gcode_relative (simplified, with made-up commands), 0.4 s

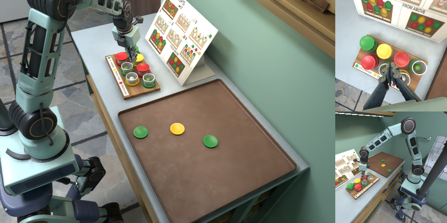R 469 299 111, 19 14 -97, 61 -79 0, 0. Base. Camera 135 -652 918, 31 57 -76, 89 -45 4

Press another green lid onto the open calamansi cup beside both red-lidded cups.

G91 G1 X-23.6 Y15.6 Z-7.3 A-6.4 B8.5 C-0.4 S0.1
